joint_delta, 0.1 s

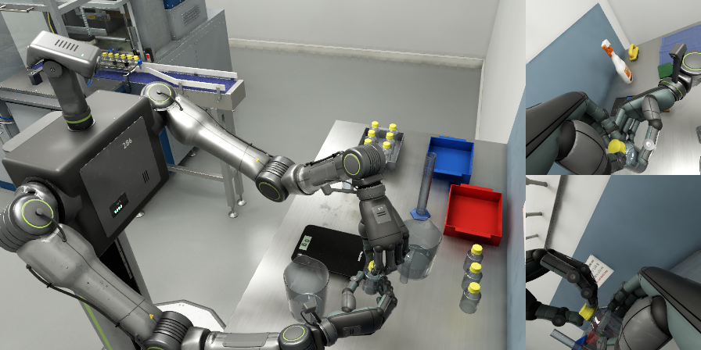R joints 39 3 70 78 -44 24, 809 17 188, 1 100 0, 100 -1 0, 36, tips 18 26 148, 25 80 149, 5 80 149, -16 79 145, -32 78 130. L joints 66 5 68 32 -96 -22, 806 25 243, 0 0 -100, -64 77 0, 16, tips 19 -40 148, 26 -74 149, 5 -73 149, -15 -68 145, -32 -70 130. Torso joints 807. Camera 896 -684 1073, -35 70 -62, 92 39 -8

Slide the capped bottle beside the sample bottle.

R501501497504497498485t501521496i499490497m501494498r500497499l499501500 L501501500502500497485t497471488i499519493m501513494l500500500
